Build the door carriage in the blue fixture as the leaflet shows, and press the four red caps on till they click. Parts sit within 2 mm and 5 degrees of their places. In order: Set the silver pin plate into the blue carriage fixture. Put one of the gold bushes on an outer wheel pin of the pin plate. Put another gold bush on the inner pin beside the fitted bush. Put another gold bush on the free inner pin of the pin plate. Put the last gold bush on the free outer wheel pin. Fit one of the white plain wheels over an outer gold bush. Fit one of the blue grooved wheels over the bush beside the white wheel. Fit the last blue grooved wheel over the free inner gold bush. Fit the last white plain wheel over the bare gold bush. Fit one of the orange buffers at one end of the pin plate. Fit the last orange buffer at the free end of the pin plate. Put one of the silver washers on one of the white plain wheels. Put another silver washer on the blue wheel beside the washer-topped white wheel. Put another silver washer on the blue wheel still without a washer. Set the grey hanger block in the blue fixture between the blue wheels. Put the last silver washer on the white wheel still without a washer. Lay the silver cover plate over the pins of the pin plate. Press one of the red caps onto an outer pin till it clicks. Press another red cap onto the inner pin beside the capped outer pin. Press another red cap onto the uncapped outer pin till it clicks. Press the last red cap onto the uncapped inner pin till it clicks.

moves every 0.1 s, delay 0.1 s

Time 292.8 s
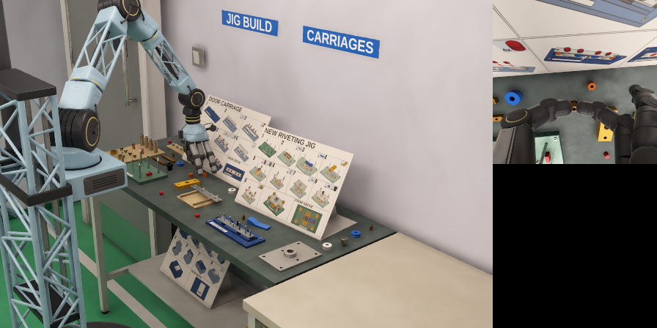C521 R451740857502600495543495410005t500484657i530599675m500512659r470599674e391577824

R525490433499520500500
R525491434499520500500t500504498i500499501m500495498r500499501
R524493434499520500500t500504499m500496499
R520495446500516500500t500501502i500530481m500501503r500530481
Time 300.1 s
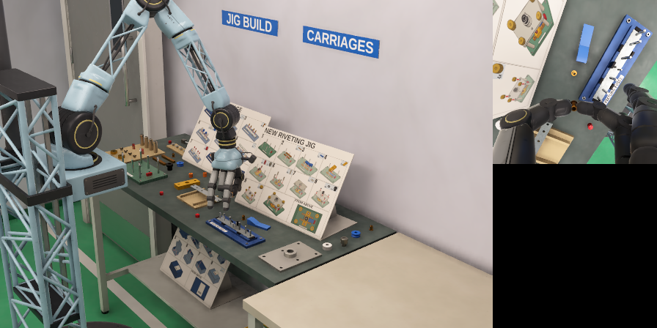C521 R488734761506599489447494415006t500483658i530595676m500512660r470594676e426569792

R520502435500519499500
R519503438500518499500
R515505450500515500500
R512508463500512500500
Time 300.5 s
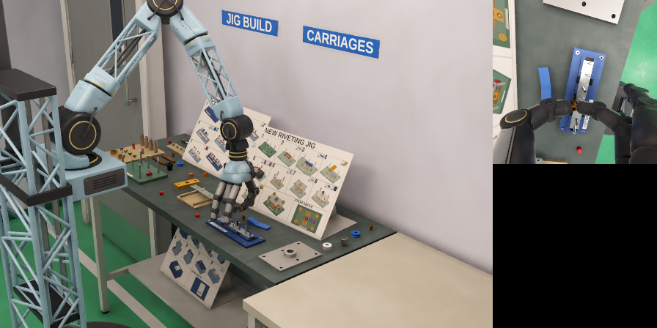C521 R495735735503599489426495433006t500483658i530595676m500512660r470594676e439573782

R507511478
R503512491500502499500
R500507499
hold
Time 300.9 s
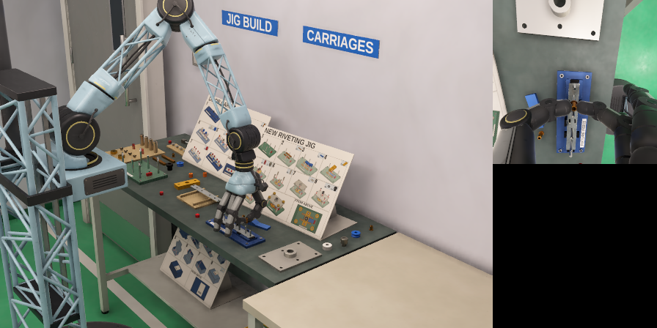C521 R498739727503599489421495439006t500483658i530595676m500512660r470594676e445576779

hold
hold
R500500500
R500502499
R499503499
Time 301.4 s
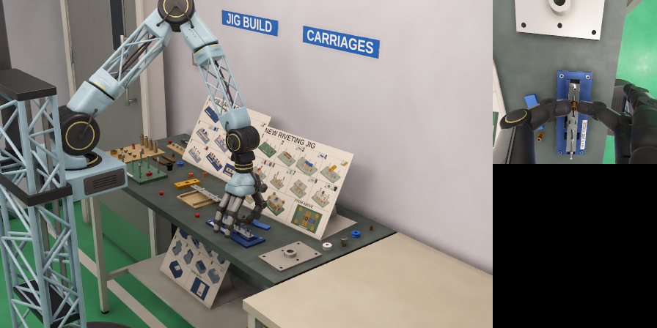C521 R498739727503599489421496439006t500483658i530595676m500512660r470594676e445576779

R499505499
R499505500
R500506500
R500506500
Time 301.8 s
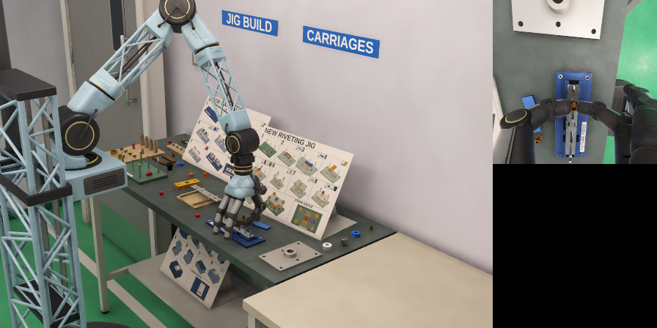C521 R497742726503599489421496439006t500483658i530595676m500512660r470594676e446577778

R500506500
R500505499
R500505500
R500505500
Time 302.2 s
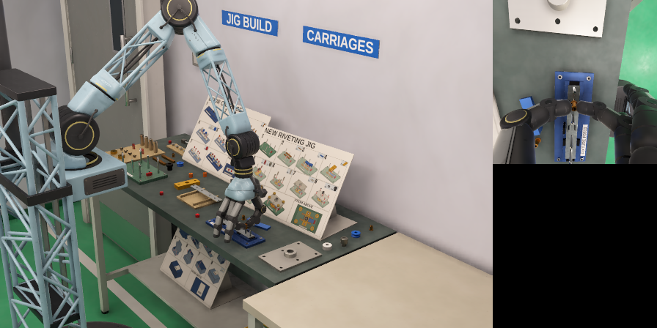C521 R497744726503599489421495439006t500483658i530595676m500512660r470594676e448579778

R500506500
R500506500
R500505500
R500505500
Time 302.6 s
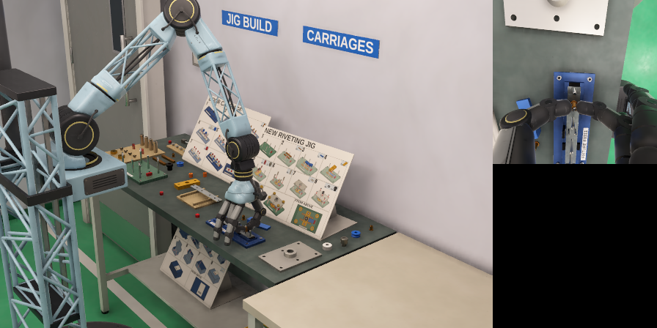C521 R497746726503599489421495439006t500483658i530595676m500512660r470594676e449580777

R500505500
R500506500
R500505500
R500500500
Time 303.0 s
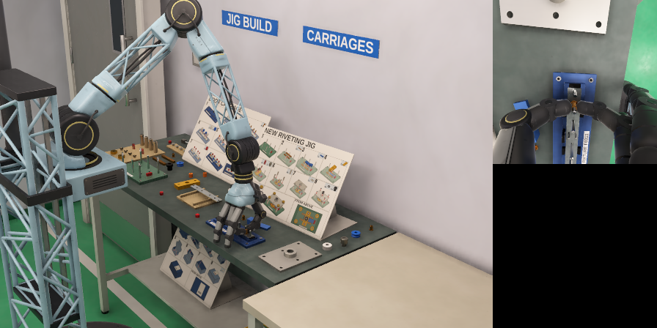C521 R498748726503599489421496439006t500483657i530595676m500512660r470594676e450581776

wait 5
Rm500493496
Rt500502499m500497498
Rt500499500m500500501
Rm500501500
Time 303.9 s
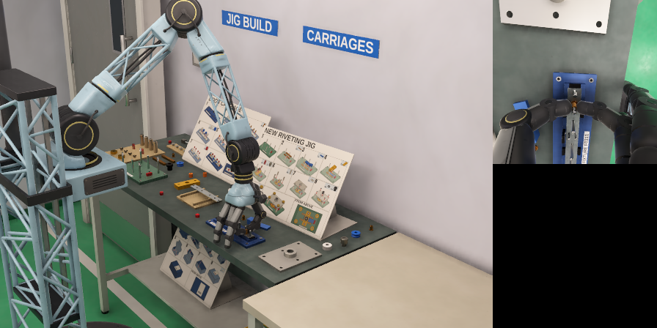C521 R498748726503599489421496439006t500483657i530595676m500513660r470594676e450581776

Rt500499500m500501500
Rt500499500m500501500
R500499500t500497500m500502500
R500497500t500494500i500505497m500506500r500506498
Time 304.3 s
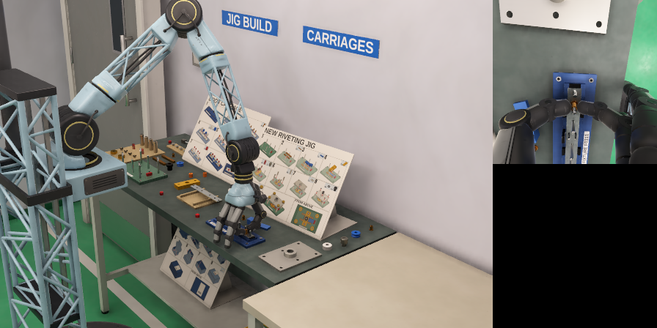C521 R498748726503599489421496439010t500481657i530595676m500514660r470594676e450581777

R500490500t500495500i500516491r500515492
R499483501t500498500i500517491r500517491
R497478506500499500500i500521487r500516490
R494478514500498500500i500515489r500515489
